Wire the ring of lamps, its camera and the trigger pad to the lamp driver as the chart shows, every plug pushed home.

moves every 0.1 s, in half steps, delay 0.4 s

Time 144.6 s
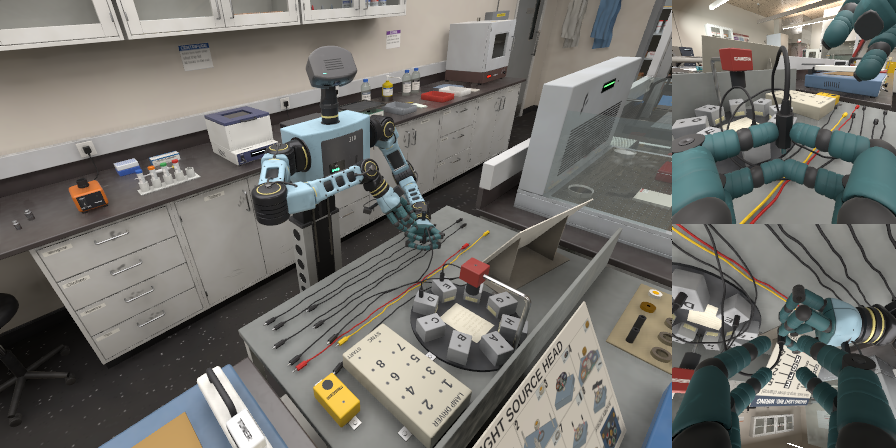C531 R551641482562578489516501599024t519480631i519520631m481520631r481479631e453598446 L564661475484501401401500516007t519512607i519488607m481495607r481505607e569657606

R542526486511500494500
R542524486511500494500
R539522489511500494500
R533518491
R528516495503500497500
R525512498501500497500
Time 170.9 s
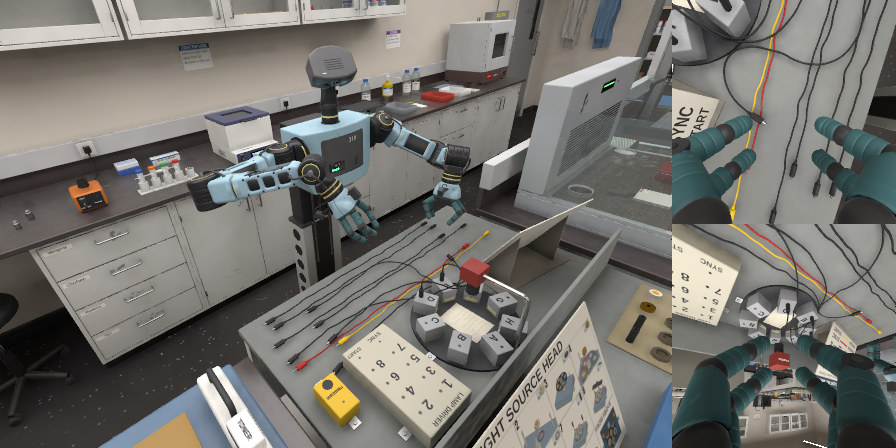C531 R517619442561578485523500597024t518479631i519520631m481520631r481480631e408594460 L582652500481596480418496557048t519532617i519467618m481467618r481533618e600626583

R553494569 L506526504508472497500t500495497i500507496m500507496r500493496
R551498569500496500500 L508526504508472497500t500498499i500503498m500503498r500497498
R551498569499496498500 L508526504509472497500t500495498i500507496m500508496r500492496
R551498569 L506526504509472497500t500501501i500499501m500499501r500501501
R551500569 L506526504509470497500t500498500i500503500m500503500r500497500
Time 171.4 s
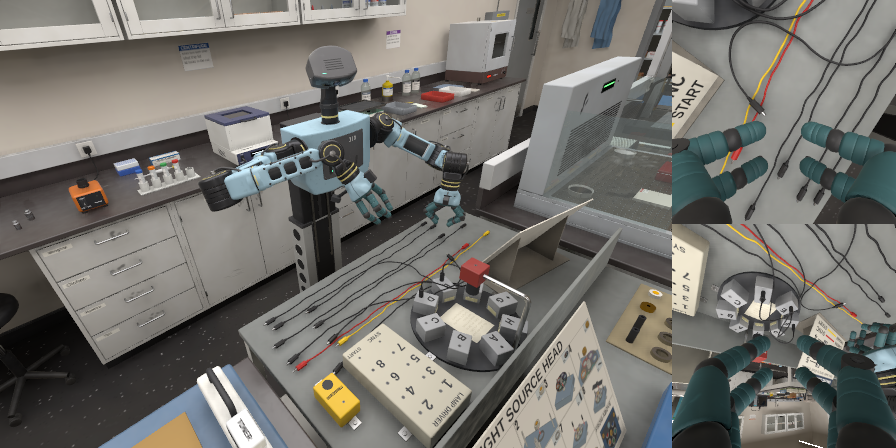C531 R528616457561578487521500598024t518479631i519520631m481520631r481480631e420590453 L584659501487598483407494536028t519522609i519478610m481477610r481523610e600628583

R550506567500496500500e578482486 L506526504507470496500t500501501i500498502m500498502r500502502
R547512564 L506526504507472496500
R543522557 L506524504508472497500t500501501
R537532553 L505524503509472497500i500499501
R532546546501498497500 L507526502509472497500
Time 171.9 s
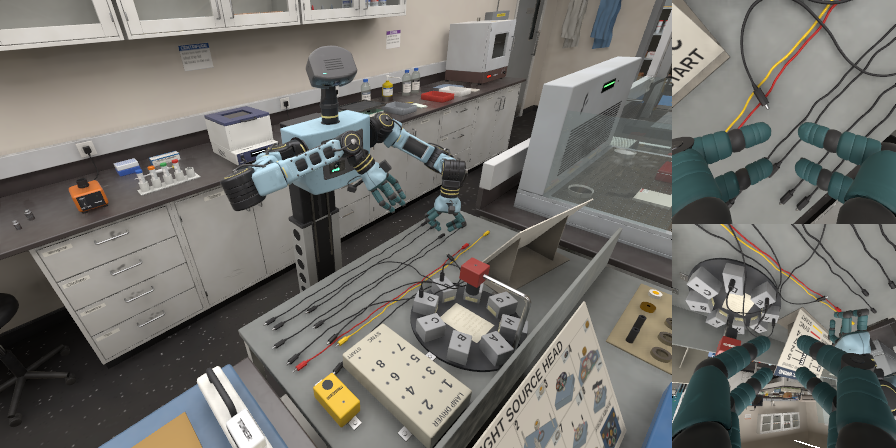C531 R540616472562578488520500598024t518479631i519520631m481520631r481480631e437588447 L586665502493599488401494513019t519518608i519483608m481483608r481517608e598630582

R527556542 L504526501508472497500
R523566537500496500500 L505526503508472497500
R522572533 L504524501508472497500
R521574531500498500500 L505526503509472497500
R518572530 L505524503509472497500
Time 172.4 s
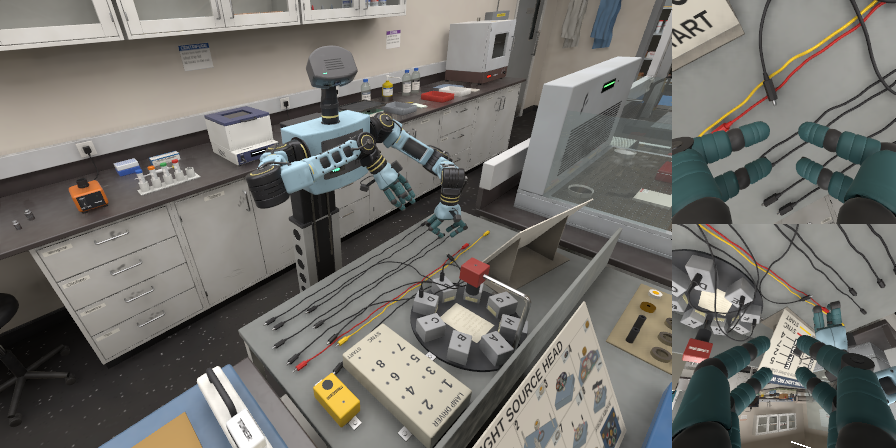C531 R550623484562578489518500598024t518479631i519520631m481520631r481480631e453586446 L588671502497600494401496491022t519519609i519481609m481481609r481519609e597632580

R511548521 L503516501505480496500
R504522511
hold
R496500501
hold
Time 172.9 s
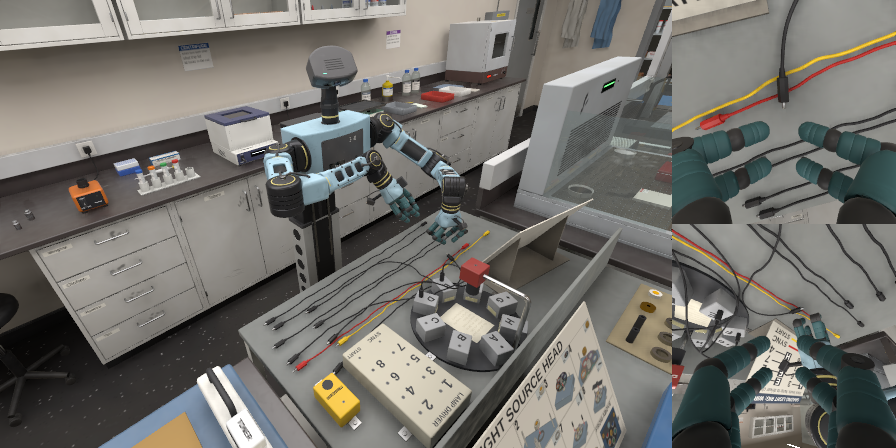C531 R555639491562578489517500599024t518479631i519520631m481520631r481480631e463594447 L590677502499600500405499469022t519519609i519481609m481481609r481519609e595634578

hold
hold
hold
R498498501
hold
hold
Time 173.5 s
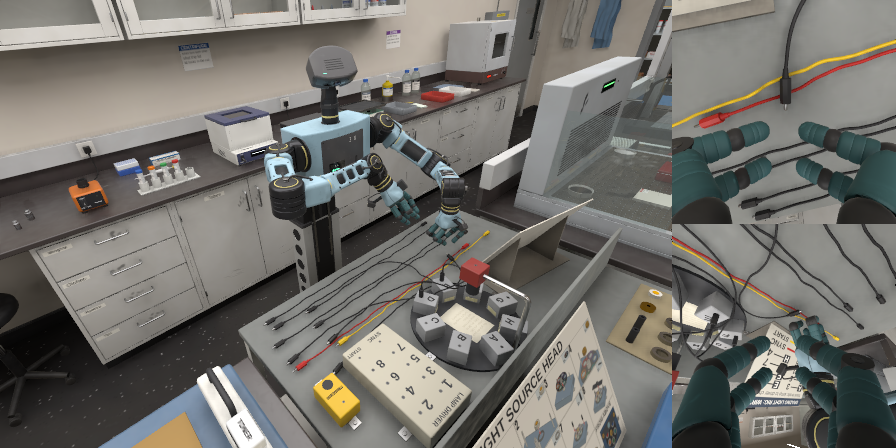C531 R555641492562578490516500599024t518479631i519520631m481520631r481480631e464595447 L590677502500600500406500467022t519519609i519481609m481481609r481519609e594635578

L502520489
R498500501 L506540479500502500500
L505548477
L502542482
L501536489
L499530496
L498522501498500501500
L498516501
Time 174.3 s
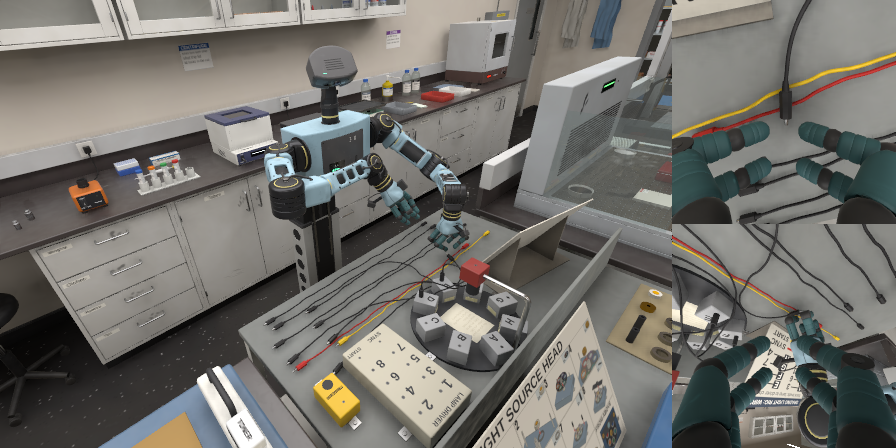C531 R555641492562578490517500599024t518479631i519520631m481520631r481480631e464595447 L591683499500600501406500467022t519519609i519481609m481481609r481519609e593636575

L498510501
hold
hold
hold
Lt500495500i500505500m500505500r500495500
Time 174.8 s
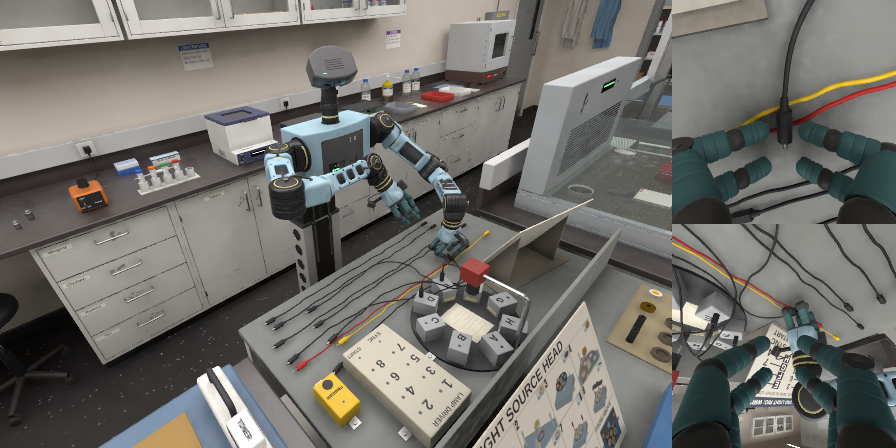C531 R555641492562578490516500599024t518479631i519520631m481520631r481480631e464595447 L591690498499600500405500467022t519519609i519481609m481481609r481519609e591638574

hold
Lt500495500i500505500
Lt500495500i500505500m500505500r500495500
Lt500495500i500505500m500505500r500495500
Lt500499500i500499500
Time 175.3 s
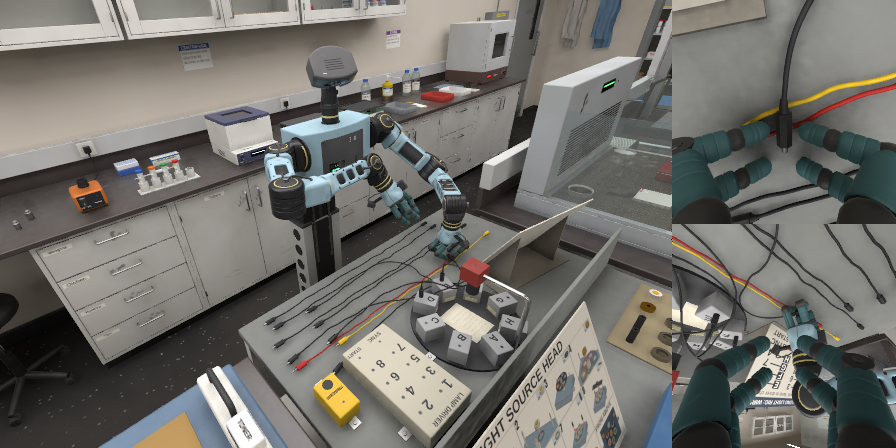C531 R555641492562578490517500599024t518479631i519520631m481520631r481480631e464595447 L591691498500600500405500467020t519518609i519482609m481482609r481518609e591638574

Lt500501499i500499499m500505500r500495500
Lm500505500r500495500
hold
Lm500505500r500495500
Lm500505500r500495500
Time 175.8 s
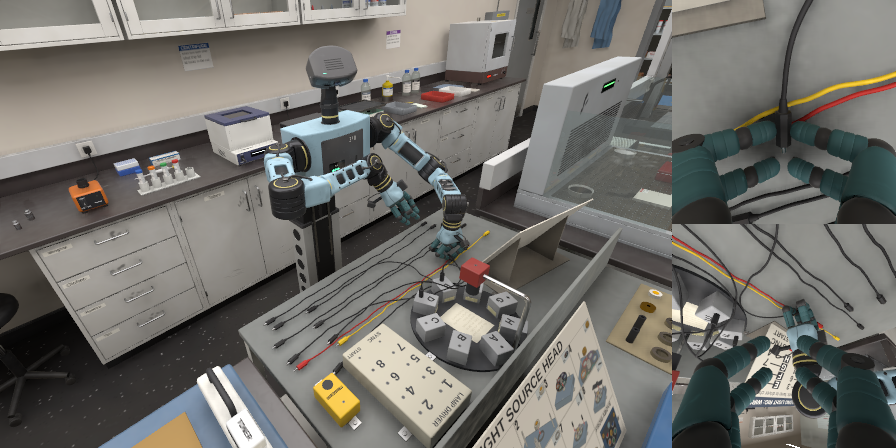C531 R555641492562578490517500599024t518479631i519520631m481520631r481480631e464595447 L591690498500600500405500467011t519513610i519486610m481490609r481510609e591638574

Lm500505500r500495500
Lm500506499r500494499
Lt500497498i500505497m500506495r500494495
Lt500494496i500510494m500510490r500490490
Lt500492494i500512491m500513486r500487486
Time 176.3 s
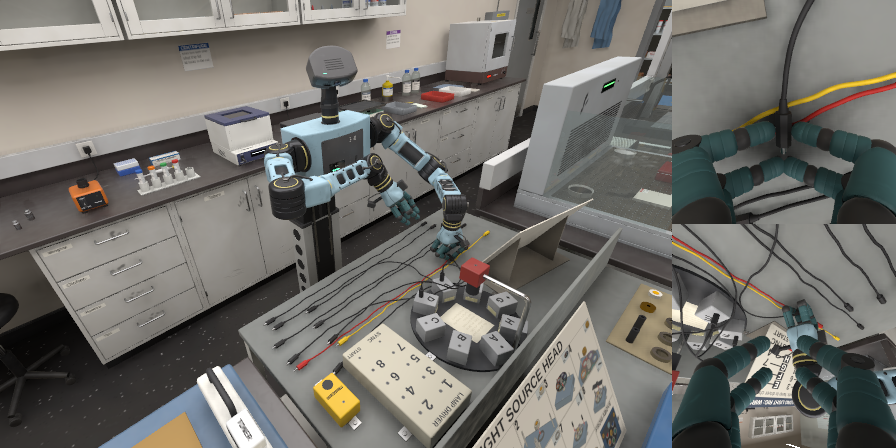C531 R555641492562578490516500599024t518479631i519520631m481520631r481480631e464595447 L591691498500600500405500467012t519514609i519485609m481494611r481506611e591638574

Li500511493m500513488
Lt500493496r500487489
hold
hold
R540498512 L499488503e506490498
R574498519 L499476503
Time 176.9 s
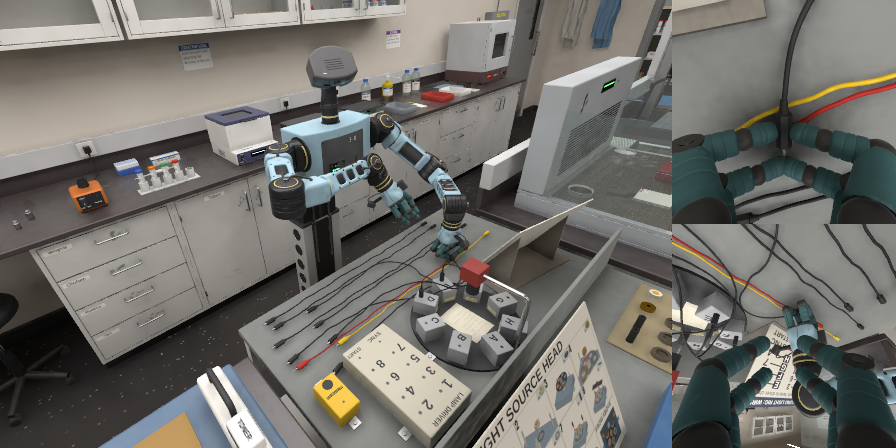C531 R555641492562578490517500599024t518479631i519520631m481520631r481480631e464595447 L591691498500600500405500467007t519512607i519488608m481495609r481505609e591638574

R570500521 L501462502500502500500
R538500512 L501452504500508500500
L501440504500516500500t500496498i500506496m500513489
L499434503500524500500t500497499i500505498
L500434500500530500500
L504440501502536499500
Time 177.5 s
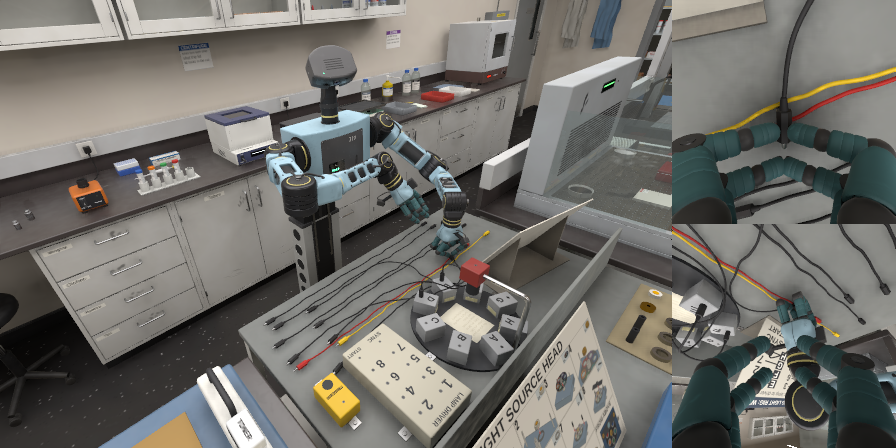C531 R565641494561578490517500599024t518479631i519520631m481520631r481480631e473595450 L591687498500600500405500468000t519508605i519493605m481495609r481505609e592636574

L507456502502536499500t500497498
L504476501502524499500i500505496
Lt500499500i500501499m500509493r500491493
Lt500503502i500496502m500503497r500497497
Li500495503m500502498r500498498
